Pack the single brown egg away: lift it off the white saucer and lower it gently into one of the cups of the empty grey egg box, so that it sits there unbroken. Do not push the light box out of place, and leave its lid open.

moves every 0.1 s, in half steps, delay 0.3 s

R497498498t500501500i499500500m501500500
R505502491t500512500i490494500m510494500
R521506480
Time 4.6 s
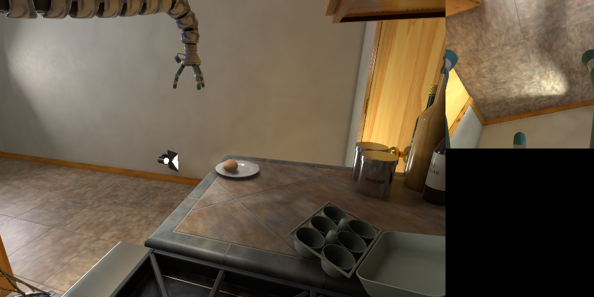C518 R466522550500600500455500590142t500418647i571541647m429541647e425445498

R542514462t500511499i491495499m509495499
R563520441t500507499i491495499m509495499
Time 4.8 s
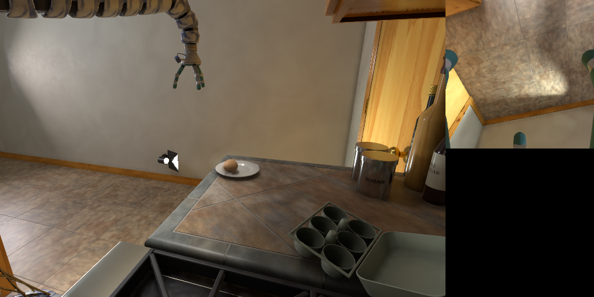C518 R466522550500600500455500590142t500419647i570541647m430541647e425444498

R575524425t500506500i490495500m510495500
R576524414t500505500i490494500m510494500
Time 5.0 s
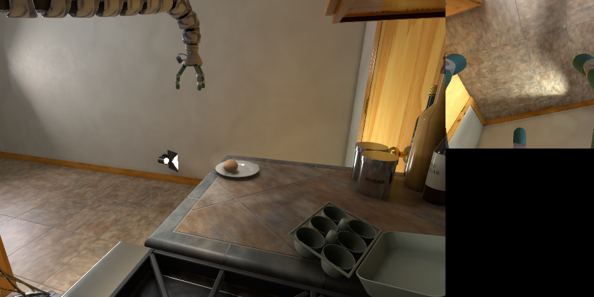C518 R468523548500600500455500590125t500429647i561535647m439535647e426444498

R568522412t500506500i489494500m511494500
R559518416t500507500i490494500m510494500
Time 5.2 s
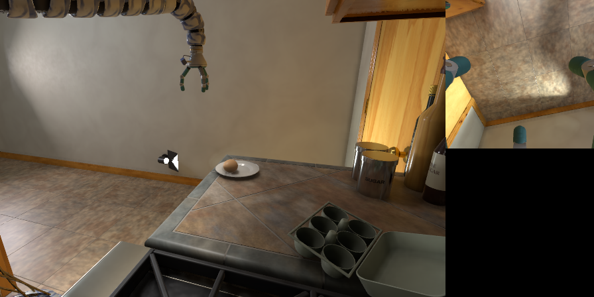C518 R474525543499600500455500590115t500433646i557533646m443533646e428445496

R551516418t500508500i490494500m510494500
R546516418501502498500t500508500i490494500m510494500
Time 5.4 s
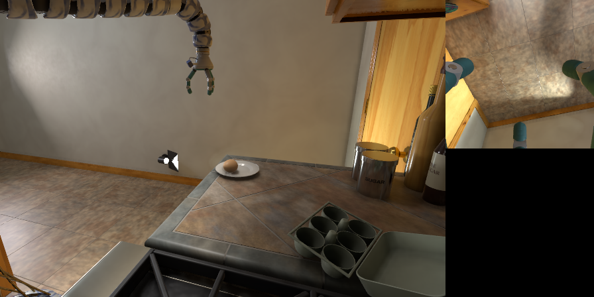C518 R481527536499600500455500590104t500437647i551529647m449529647e433446491

R547520409498508499500t500508500i490494500m510494500
R546522402498518499500t500509500i490494500m510494500
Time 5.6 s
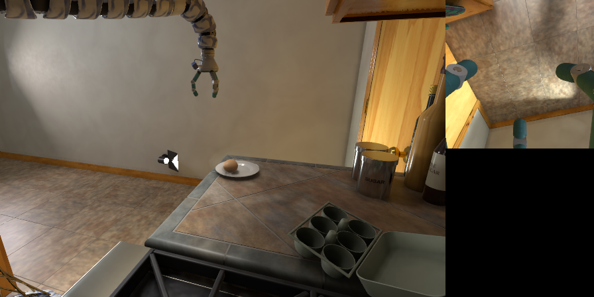C518 R486529528500600500455500589092t500441647i544526647m456526647e437448485

R539522407497530498500t500510500i496497500m504497500
R531518417495540497500t500512500i496497500m504497500
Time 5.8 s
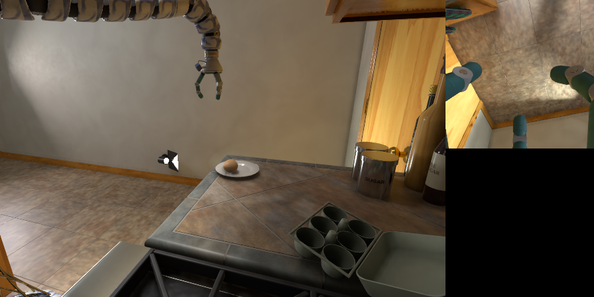C518 R491531521500600500456500590080t500446646i539523647m461523647e441451479

R527514428493546496500t500512500i498499500
R521514434492548498500t500504499i492496498m508496498
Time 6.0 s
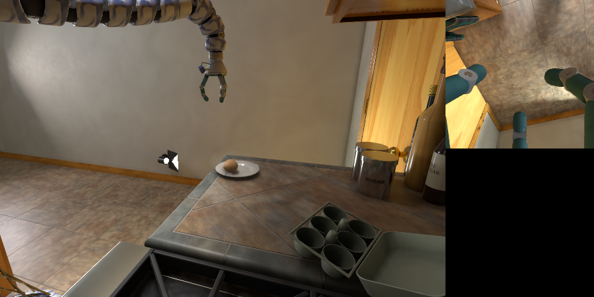C518 R495533512500600499461501592067t500451647i533519647m467519647e444455472

R523510439491548495500t500501500i499500500m501500500
R518514439490548497500t500505499i494496498m507497498e539382464
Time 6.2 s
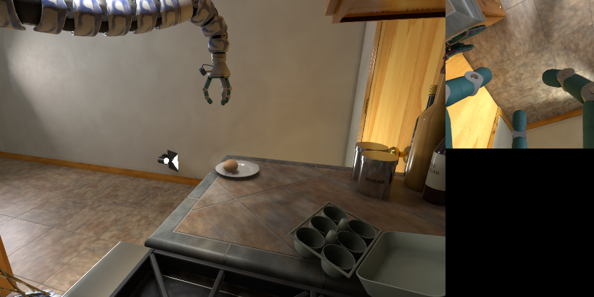C518 R498535505501600498473502596060t500459647i532518647m468518647e445461467

R515514444492546498500t500500501i502501501m498501501e543366465
R514512434492550498500t500503499i497498499m503498499
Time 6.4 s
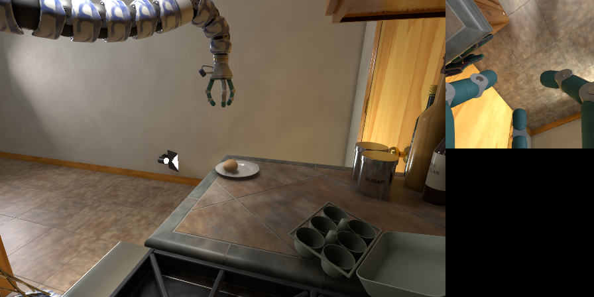C518 R501536499501600496488504599053t500462646i529517646m472516646e445465465

R514516414490562497500t500500501i503502501m496502501
R513518404490568494500
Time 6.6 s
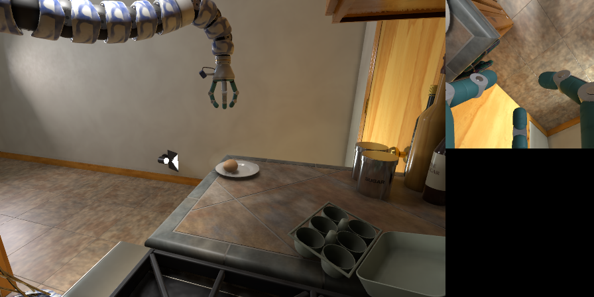C518 R502537496502600494498506600049t500464646i527516646m473516646e446466463

R513516411490566494500i503502501
R511510432491556495500
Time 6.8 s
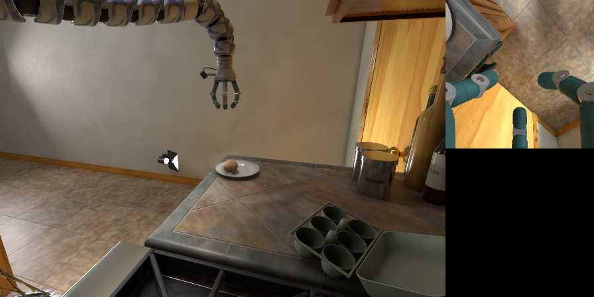C518 R504538494501600492508508599049t500464646i527516646m473516646e449457462

R511508449493548496500e514532476
R510510450493546496500
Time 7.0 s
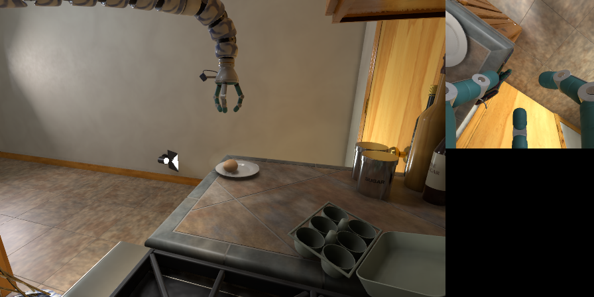C518 R505539485501599488529511595052t500465647i529517646m471517646e452449458

R509512448493546496500
R506510448493546496500
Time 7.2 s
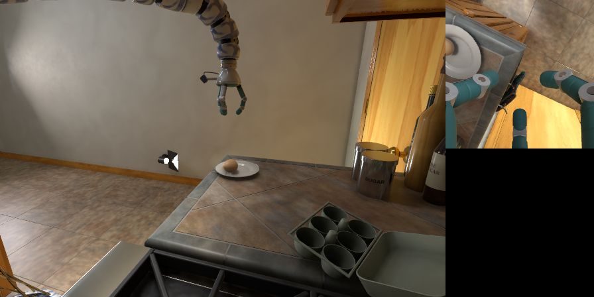C518 R506541479500599486544513589053t500465647i530517647m470517646e453446457

R505512450493546496500e512538475
R506512448493548496500
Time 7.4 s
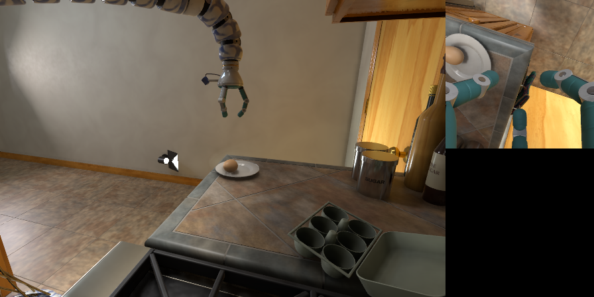C518 R508542474499599484557514581053t500465647i530517647m470517646e454449454

R506514444493548496500
R505516443492548498500
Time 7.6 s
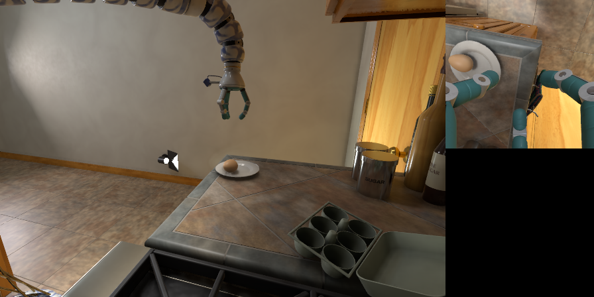C518 R508543470497598482568515572053t500465647i530517647m470517646e455449452

R502514444492546498500
R500516443493546496500
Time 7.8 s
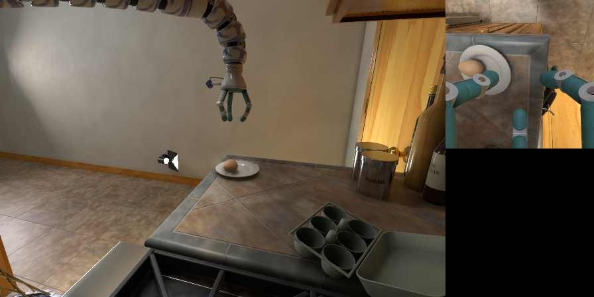C518 R509544465496598481578515561053t500465647i530517647m470517646e456452449

R501514441493546496500
R499516437493548496500
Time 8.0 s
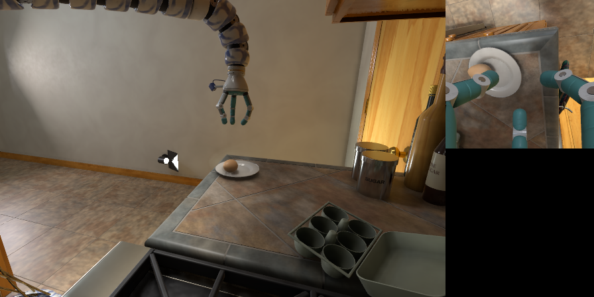C518 R510546460493598479586516549053t500465647i530517647m470517646e458453447

R499520437493548496500
R495524435493546496500
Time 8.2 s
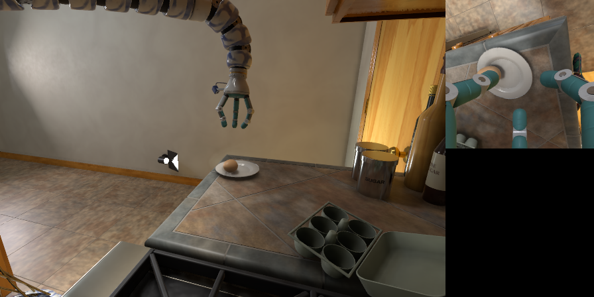C518 R510547455491597478592516536053t500465647i530517647m470517646e459454445

R494526437493542496500
R492526440495538497500
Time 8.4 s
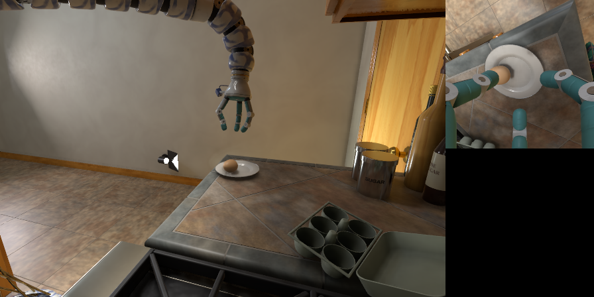C518 R510549449489597478596516522053t500465647i530517647m470517646e460455442

R487524449495530497500
R489520459497522498500
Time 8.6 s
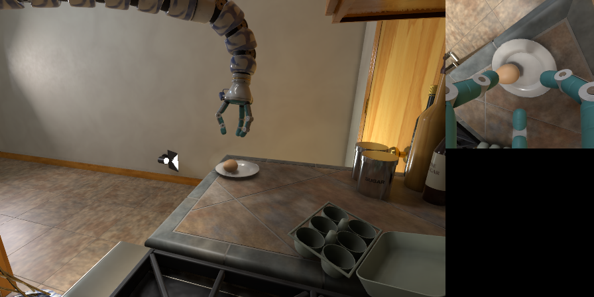C518 R510552443487597478599515508053t500465647i530517647m470517646e462455439

R489510478498512499500
hold
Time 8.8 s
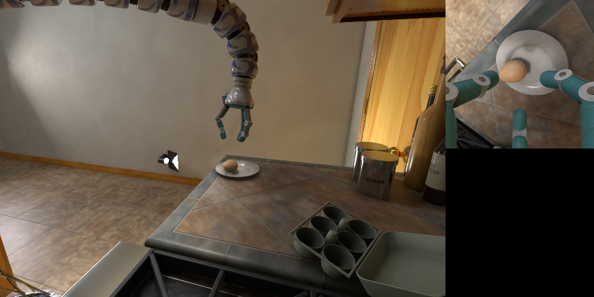C518 R510554438485596478599514496053t500465647i530517647m470517646e463455436

hold
R497498501
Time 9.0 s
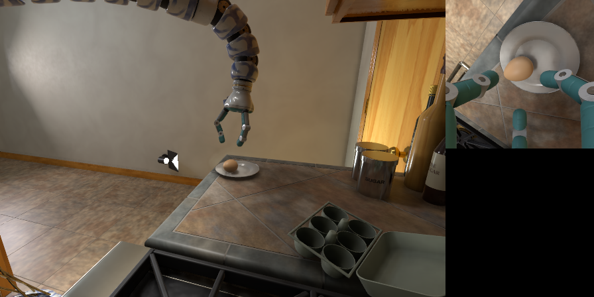C518 R509556434484596478599514490053t500465647i530517647m470517646e464455434

hold
hold
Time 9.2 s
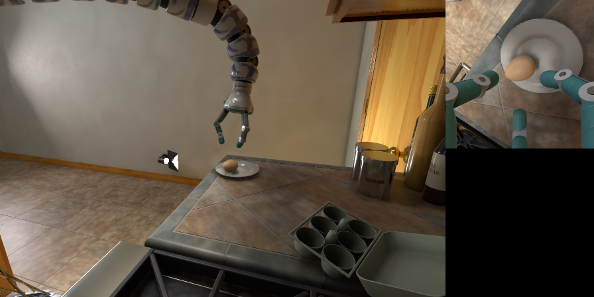C518 R508556434484596478598514489053t500465647i530517647m470517646e464454433

hold
R495496502
hold
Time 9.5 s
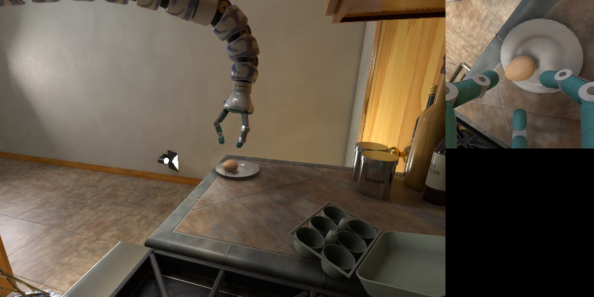C518 R509556434484596478598514489053t500465647i530517647m470517646e464455433

hold
hold
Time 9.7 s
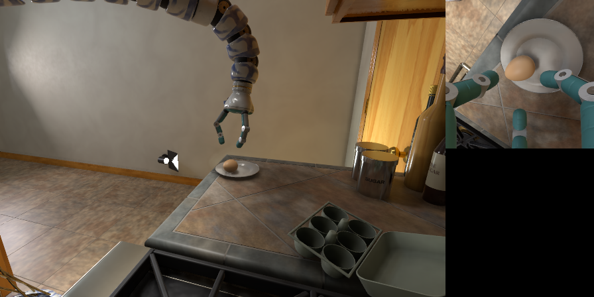C518 R509556434484596478598514489053t500465647i530517647m470517646e464455433

R494508506491502495500
R490522510482506487500
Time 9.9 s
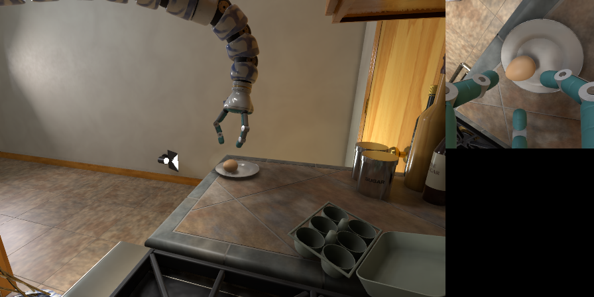C518 R508556434484596478598514489053t500465647i530517647m470517646e464454434

R486534513472508480500
R488538509468510475500
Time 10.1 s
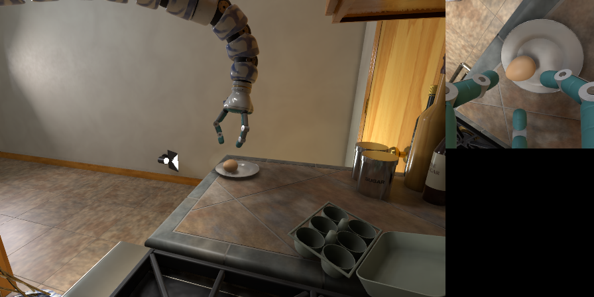C518 R508556434484596478598514489053t500465647i530517647m470517646e464454434

R491540504466510474500
R492542498468508475500
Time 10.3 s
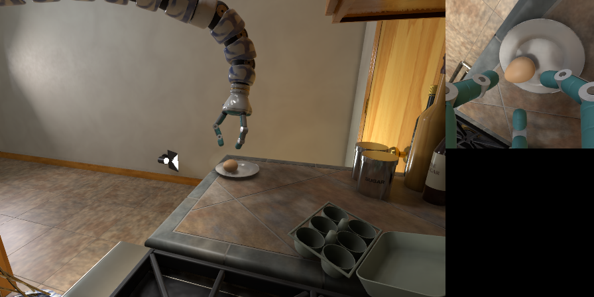C518 R508559435487595472599509486053t500465647i530517647m470517646e463455436

R492544491474506481500
R493542487482504487500
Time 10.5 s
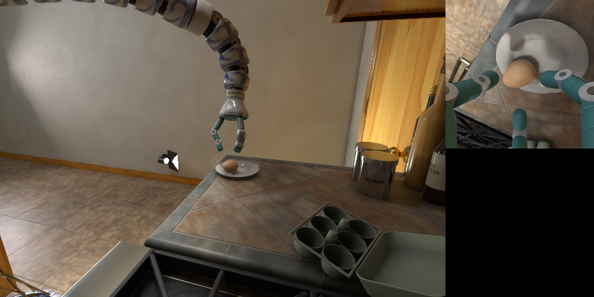C518 R507562435493593463598500482053t500465647i530517647m470517646e460457442

R495534484
R497524485
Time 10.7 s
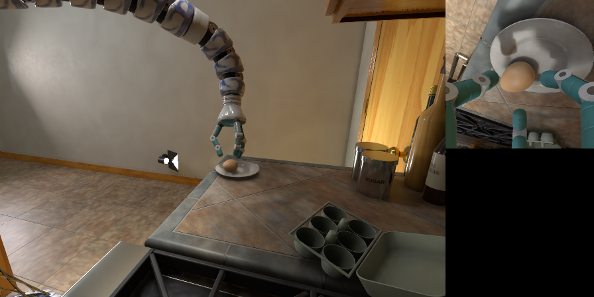C518 R507566434499589454598491480053t500465647i530517647m470517646e458461447

R499514490
hold
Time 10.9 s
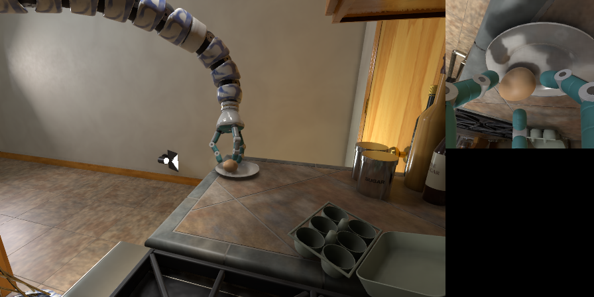C518 R506570433501587450597487479053t500465647i530517647m470517646e456467449

hold
hold
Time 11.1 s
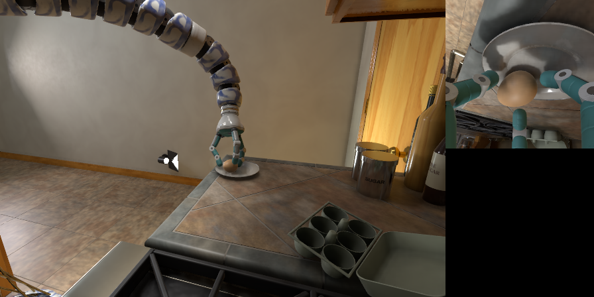C518 R507572432501586449597487479053t500465647i530517647m470517646e456470449

Rt500506500i496497500m504498500
hold
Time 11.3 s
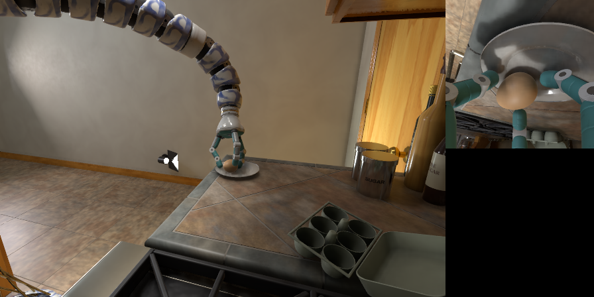C518 R507573431501586449597487479053t500465647i530517647m470517646e456471449

Rt500506500i496497500m504498500
Rt500506500i495498500m504498500
Rt500506500i495498500m504498500
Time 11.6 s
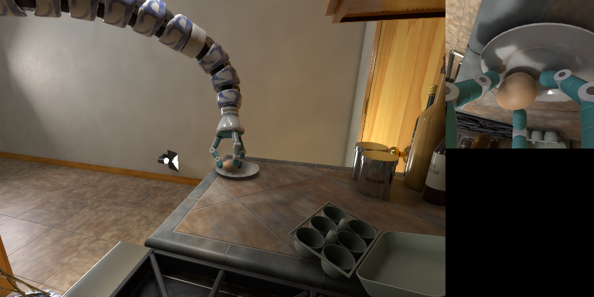C518 R507573431501586449597487479049t500468647i529516647m471517646e456471449

Rt500506499i495498500m504498500
Rt500503499i497498499m503498499
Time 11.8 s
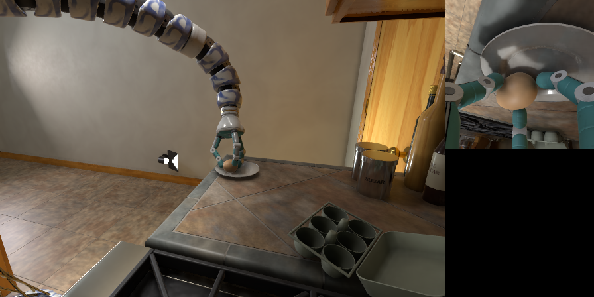C518 R507573431501586449597487479043t500471647i526515647m474515646e456471449

Rt500507497i492494496m508494496
Rt500510496i487491494m514491494
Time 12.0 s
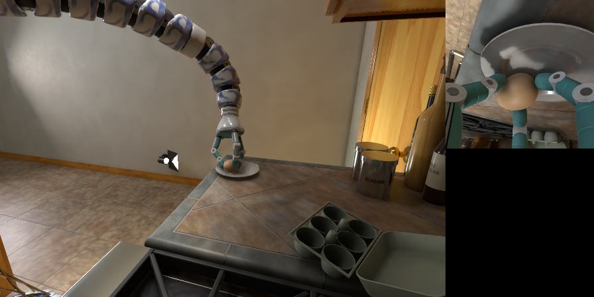C518 R507573431501586449597487479040t500474647i524514647m475515647e456471449

Rt500512495i486492493m514491494
hold
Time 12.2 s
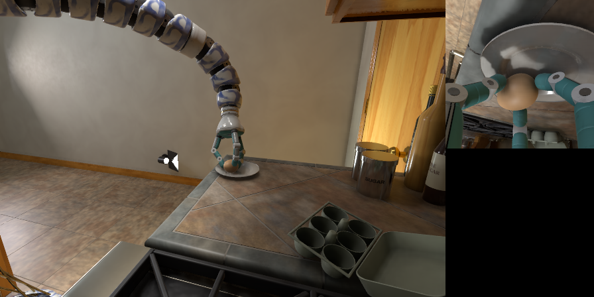C518 R507573431501586449597487479039t500474647i524514647m475515647e456471449

Ri487493494
Rt500511496
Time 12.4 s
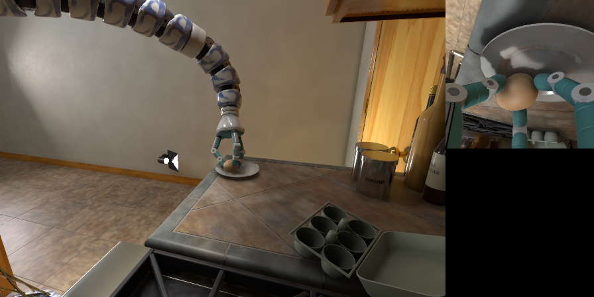C518 R507573431501586449597487479037t500475647i523513646m476514646e456471449

hold
hold
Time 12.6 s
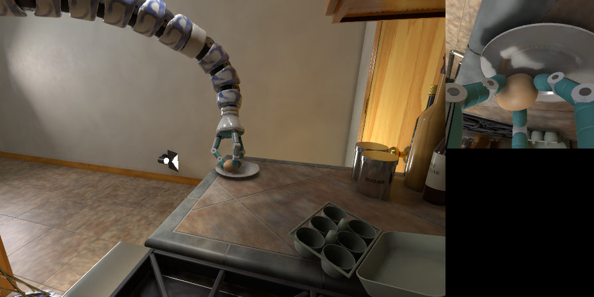C518 R507573431501586449597487479037t500475647i523513646m476514646e456471449

R498482499
R501468494501500498500
R508450482502502497500
R516440468502506492500
R529436452504514484500
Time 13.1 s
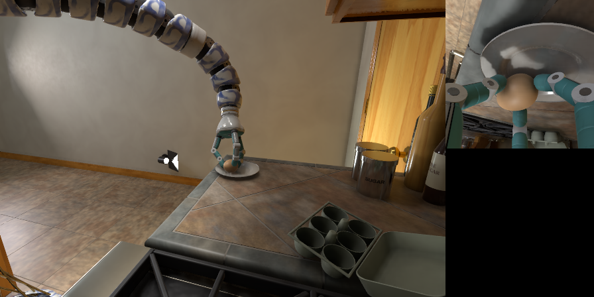C518 R507573431501586449597487479037t500475647i523513646m476514646e456470449

R534442439508520477500
R539452430511526472500
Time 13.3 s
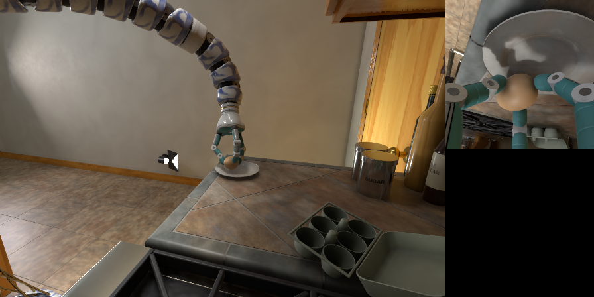C518 R507569430502586450597486479036t500475647i522513646m476514646e457465448

R542460430513528468500
R538470429512528466500
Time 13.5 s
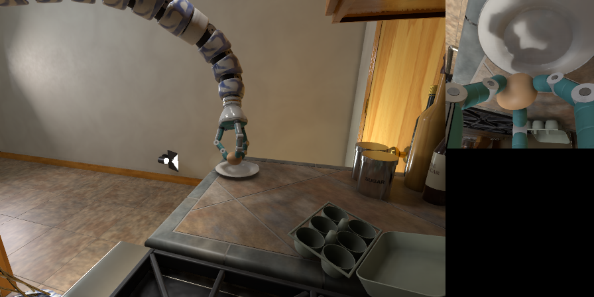C518 R510564426504587451595483476036t500475647i522513646m476514646e458458446

R537472434512528466500
R534480436512528466500
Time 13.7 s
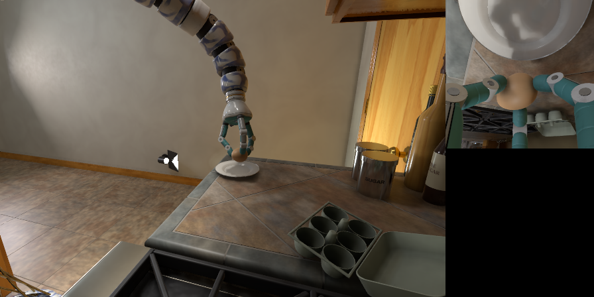C518 R514559420507588453592476468036t500475647i522513646m476514646e460452441

R533482441513528468500
R528484451511524472500
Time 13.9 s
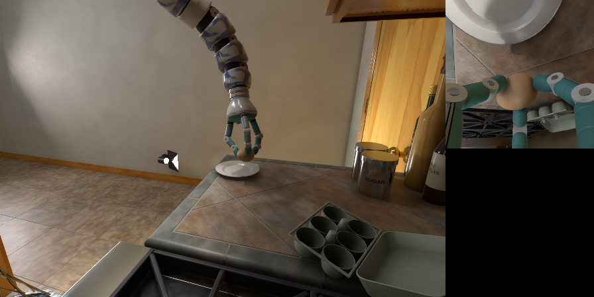C518 R518557414512589456586468459036t500475647i522513646m476514646e461447436

R521488463508518477500e495498460
R515490469505514482500i489494496e492508466
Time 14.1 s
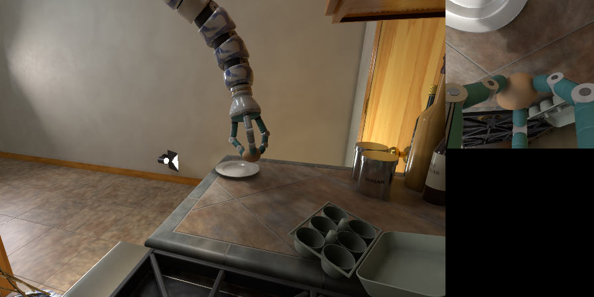C518 R521555408517589458578462451036t500475647i522513646m476514646e462444431

R514494471504512484500e487512465
R514494467507514483500e488518456
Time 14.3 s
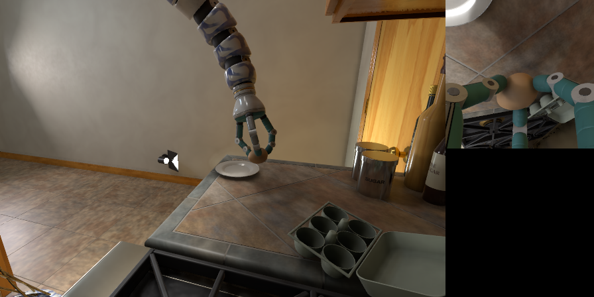C518 R524554404522589460570457443036t500475647i522513646m476514646e462442427

R519494462510518478500e487522449
R522494453510522474500e484524443
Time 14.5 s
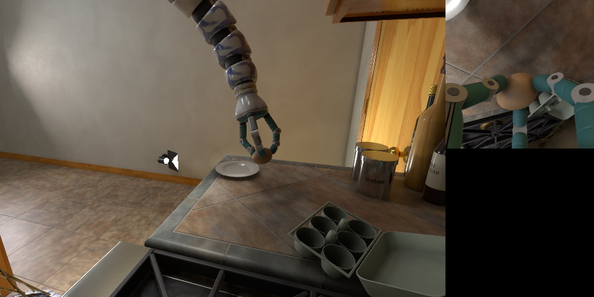C518 R526553401525588460565454440036t500475647i522513646m476514646e462442424

R525496448512526470500e483528437
R529496445513526468500e482534430
